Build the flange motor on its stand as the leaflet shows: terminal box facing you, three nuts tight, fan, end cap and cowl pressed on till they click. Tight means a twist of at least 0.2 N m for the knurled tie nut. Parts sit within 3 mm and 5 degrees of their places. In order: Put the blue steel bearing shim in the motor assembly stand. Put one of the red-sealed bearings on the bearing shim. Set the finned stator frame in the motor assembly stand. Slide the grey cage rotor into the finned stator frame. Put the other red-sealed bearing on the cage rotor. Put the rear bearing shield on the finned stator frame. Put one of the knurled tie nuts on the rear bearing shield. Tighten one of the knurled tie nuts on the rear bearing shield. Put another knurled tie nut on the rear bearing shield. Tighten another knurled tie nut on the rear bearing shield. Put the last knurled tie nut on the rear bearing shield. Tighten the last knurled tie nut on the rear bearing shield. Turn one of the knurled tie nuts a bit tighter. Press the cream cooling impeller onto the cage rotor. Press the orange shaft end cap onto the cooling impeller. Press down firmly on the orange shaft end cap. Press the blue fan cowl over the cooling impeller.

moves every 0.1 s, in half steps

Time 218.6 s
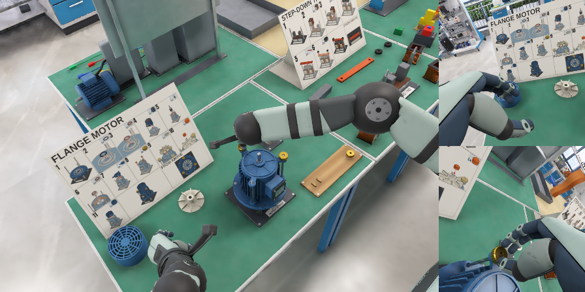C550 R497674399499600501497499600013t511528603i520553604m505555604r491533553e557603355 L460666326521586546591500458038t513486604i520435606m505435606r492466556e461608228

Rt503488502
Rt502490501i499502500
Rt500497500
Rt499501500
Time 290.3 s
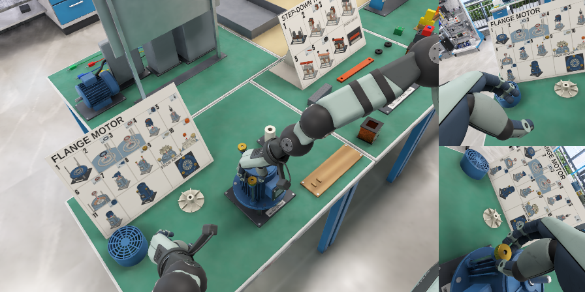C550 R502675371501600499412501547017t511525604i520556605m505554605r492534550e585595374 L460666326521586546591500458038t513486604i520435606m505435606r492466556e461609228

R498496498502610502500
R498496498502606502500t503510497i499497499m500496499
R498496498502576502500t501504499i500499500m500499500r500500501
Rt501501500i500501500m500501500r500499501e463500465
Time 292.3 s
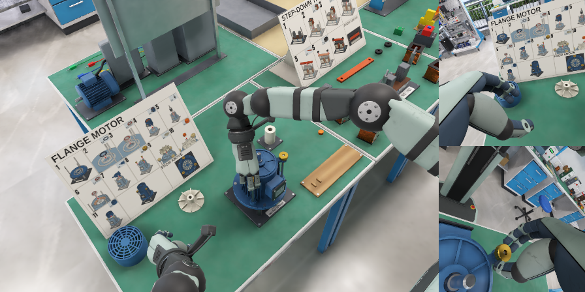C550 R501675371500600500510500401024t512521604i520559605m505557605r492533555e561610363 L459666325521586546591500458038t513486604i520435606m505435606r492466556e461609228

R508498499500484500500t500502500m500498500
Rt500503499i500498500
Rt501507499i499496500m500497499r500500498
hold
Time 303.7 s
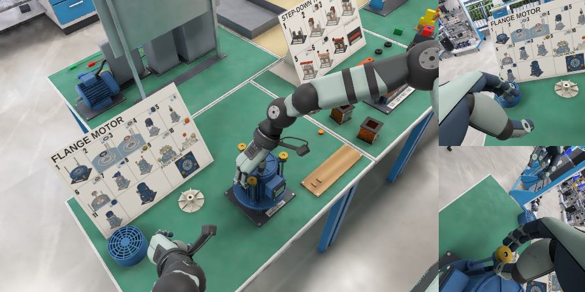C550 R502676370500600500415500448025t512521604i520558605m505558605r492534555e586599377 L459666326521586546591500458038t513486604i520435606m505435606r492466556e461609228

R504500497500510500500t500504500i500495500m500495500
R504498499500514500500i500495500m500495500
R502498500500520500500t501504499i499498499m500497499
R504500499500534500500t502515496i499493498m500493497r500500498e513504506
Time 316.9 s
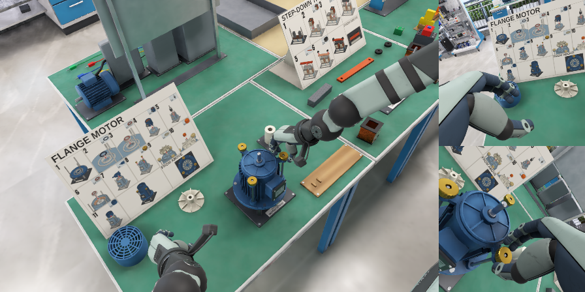C550 R524675389500600500426500568029t513518605i520560605m505560605r492534556e593580367 L460666326521586546591500458038t513486604i520435606m505435606r492466556e461609228

R502498500500456500500e542518528
R502498500500480500500
hold
hold
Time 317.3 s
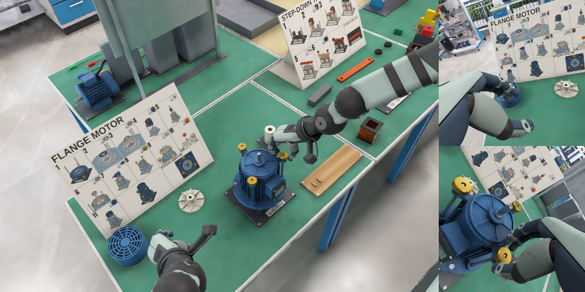C550 R524675389500600500418500557029t513518605i520560605m505560605r492534556e599582370 L460666326521586546591500458038t513486604i520435606m505435606r492466556e461609228

hold
R504504499500504500500t500501500m500499500
R504508501500508500500t500503500m500498500
R504506499500508500500t500506500i500496500m500495500
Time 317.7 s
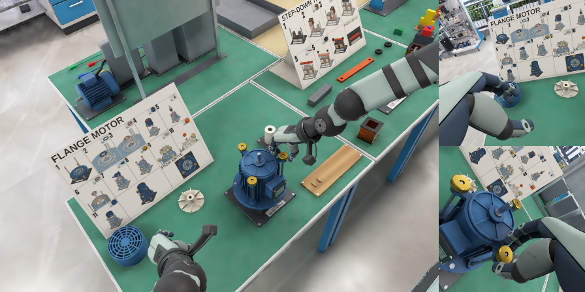C550 R524676389500600500420500560026t513520605i520559605m505559605r492534556e598583370 L460666326521586546591500458038t513486604i520435606m505435606r492466556e461609228

R502502498500508500500t500506500m500495500
R502500498500512500500t500505500i500496500m500495500
R502498500500518500500t500500499i500496501m500499500
R502498500500534500500i500496500
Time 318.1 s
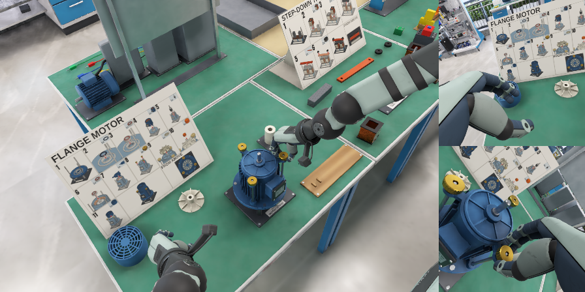C550 R524676389500600500427500568021t512522605i520555606m505556606r492534556e596582369 L460666326521586546591500458038t513486604i520435606m505435606r492466556e461609228

R502500498500550500500t501508498i500499499m500496498r500500499
R502500498500560500500t502519495i499495498m500491497r500500498
R502498498500562500500t503523493i499493497m499489496r500500497
R502498498500562500500t504522492i498491497
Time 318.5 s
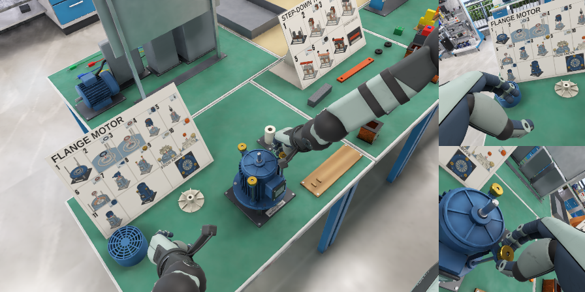C550 R524676389500600500457500590018t510525604i520554605m506556606r492534554e584581363 L459666325521586546591500458038t513486604i520435606m505435606r492466556e461609228

R502498500500562500500t506524491i498490497m499486494r500500498
R502498500500562502500t509526490i498489496m500484493r500500498
R504498499500558502500t511526489r500500498
R504498499500536500500t513527489r500500498
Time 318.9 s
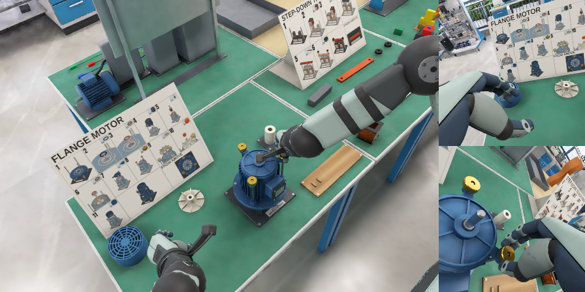C550 R524676389499600500503500600016t507526604i521552604m507557606r492534551e572583357 L459666326521586546591500458038t513486604i520435606m505435606r492466556e461609228

Rm498483492r500500498
R506498499500504500500
Rt513526489m498481492r500500498
hold
R504498499500500500500t514526489r500501498
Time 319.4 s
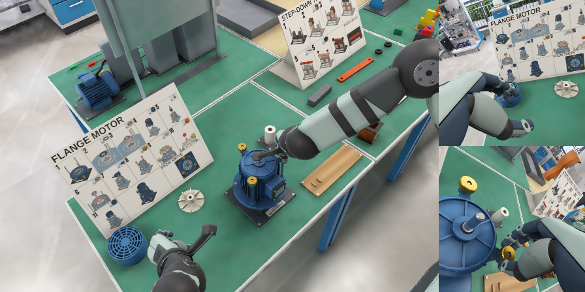C550 R524676389499600500505500600016t508526604i521552604m505557606r492534549e571584356 L459666326521586546591500458038t513486604i520435606m505435606r492466556e461609228

hold
hold
hold
Rt499519492i498491497m500481491r500501499
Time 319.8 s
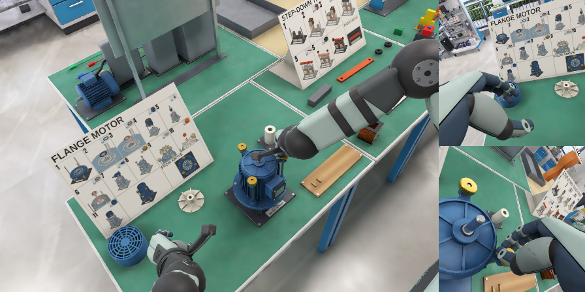C550 R523676389499600500505500600000t523541599i520549603m505554605r492535547e571584356 L459666326521586546591500458038t513486604i520435606m505435606r492466556e461609228

Rt493511495m500485493
Rt493509496
Ri499491497
R509498491500498500500t495508496i499492497m499486494
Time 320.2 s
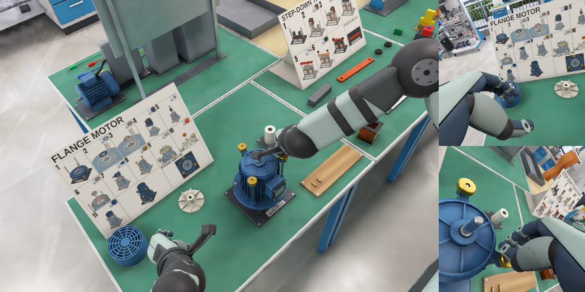C550 R523676390499600500506500600000t523544598i519549604m505553605r492536547e571584356 L459666326521586546591500458038t513486604i520435606m505435606r492466556e461609228

R511498490500492500500t494498500i499498499m500492496r500499503
R511496492500484498500t492483504i500506501m500501499r500498505
R511494492498472498500t491474506i500511502m500506500r500498508
R511492492498460498500t490471507m500507500
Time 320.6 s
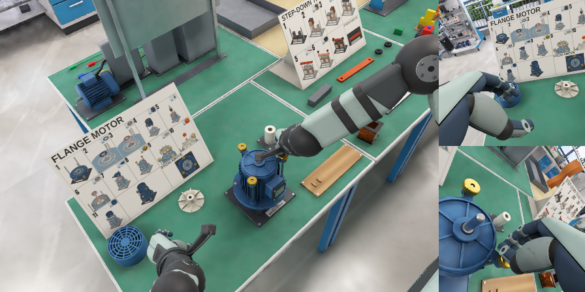C550 R523676390499600501495499600002t524540598i519554605m505555605r492534552e573582357 L459666326521586546591500458038t513486604i520435606m505435606r492466556e461609228

R513498492500442498500t488471506m500506500r500500504
R508502501500428500500t487479502
R503502504500422502500t495497500i500500499m500500501
R501500504500422502500t500505500i500499500
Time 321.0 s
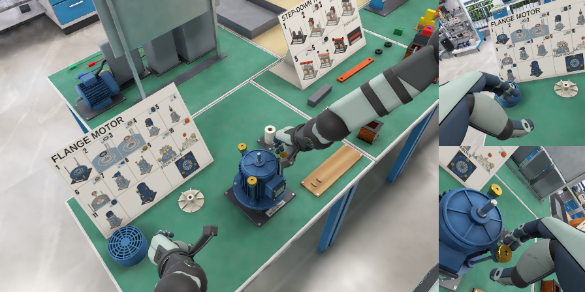C550 R525676389500600500449500586037t510511605i520560605m505561605r492534555e587580363 L460666325521586546591500458038t513486604i520435606m505435606r492466556e461609228

R502498500500422500500t503508500m500499500
R502498500500434500500i500499500m500498499e566520539
R504500499500468502500
R504504499500498500500t501508499i500496499m500495499r500500499
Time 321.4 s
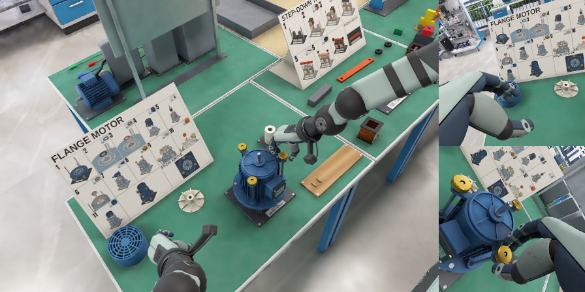C550 R524676389500600500418500557028t512518605i519559605m505559605r492534555e599582370 L460666326521586546591500458038t513486604i520435606m505435606r492466556e461609228

R502504498500510500500t500502500i500498500m500499500r499500500
R500500498500512500500t500504500i500496500m500496500r499500500
R502498498500514500500t500498500m500496500r500500501
R502498500500520500500t500499500i500496500m500496500
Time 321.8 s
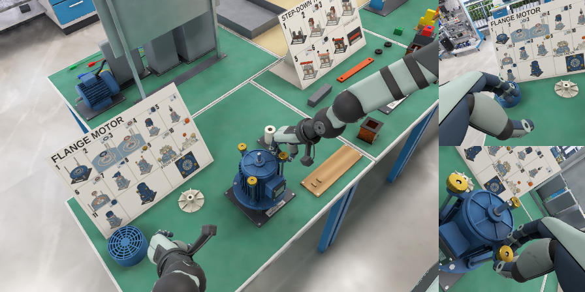C550 R524676389500600500423500564021t513521604i520556605m505555605r491534555e597582369 L459666326521586546591500458038t513486604i520435606m505435606r492466556e461609228

R504500499500538500500t500503500i500499500m500499500
R504500497500554500500t501515497i499495499m500495498r500500498
R501498496500560500500t502524492i499490497m499490496
R502498498500560500500t504527489i498486495m499488494r500500497
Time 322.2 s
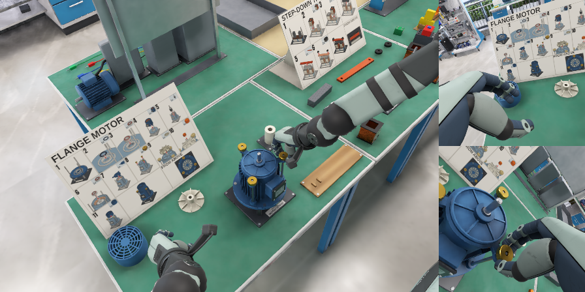C550 R525676389500600500449500586018t511524604i520555605m505555605r492534554e587580364 L460666326521586546591500458038t513486604i520435606m505435606r492466556e461609228

R502498500500562500500t505525490m499487494
R502498500500562500500t507525490i498485495m500485494r500500498
R502498500500562500500t509525490m500485494r500500498
R504498499500554502500t512525490i497487495r500500498
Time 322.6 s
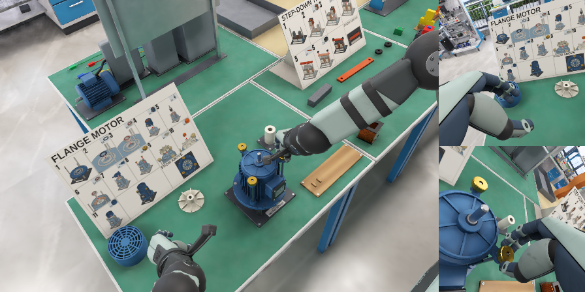C550 R524676389500600500491500600015t505526603i522552605m505555605r492534552e574582358 L459666326521586546591500458038t513486604i520435606m505435606r492466556e461609228

R504498499500532502500t514525490m499484493r500500498
R506498499500512500500t517525490r500500498
hold
Rt517525489i497486494m501488494r500501498
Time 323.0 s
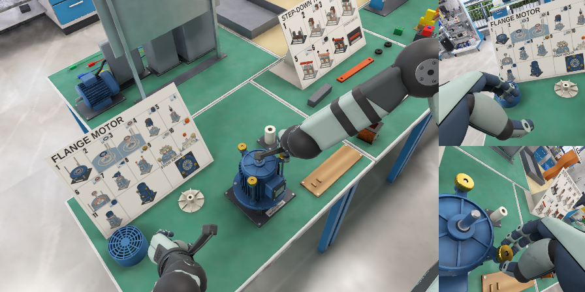C550 R525676389500600500505500600013t505526603i521553605m503551605r492534550e571584356 L460666326521586546591500458038t513486604i520435606m505435606r492466556e461609228

R500498498500498500500t511517495i498490497m501493497r500500499
R496496499500490500500t500504499i500497499m500501500r500500501
R494494499500482500500t497499500i500499500m499503501
R496494499500476502500i500499500m499503501
